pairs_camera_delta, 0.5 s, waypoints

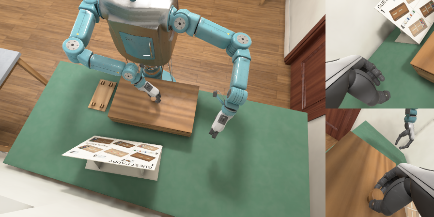R -49 -62 1028, 7 40 91, 83 48 -27, 26, tips 14 26 124, 21 66 126, 3 67 125. L 258 104 909, 2 39 92, 45 -83 34, 25, tips 15 -27 124, 21 -67 125, 4 -67 125. Base. Camera 1063, -4 -37 -93

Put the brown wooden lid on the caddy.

R: position x=+0 y=+0 z=+0 rotation rx=-0.1 ry=+0.0 rz=+0.0 grip=-15 thumb thumb_x=+2 thumb_y=+29 thumb_z=-11 index index_x=+0 index_y=-19 index_z=-7 middle middle_x=+2 middle_y=-11 middle_z=-4 | L: position x=+0 y=+0 z=+0 grip=-1 thumb thumb_x=+0 thumb_y=+0 thumb_z=+0 index index_x=+0 index_y=+0 index_z=+0 middle middle_x=+0 middle_y=+0 middle_z=+0 | base forward=+0 left=+0 turn_left=+0.0
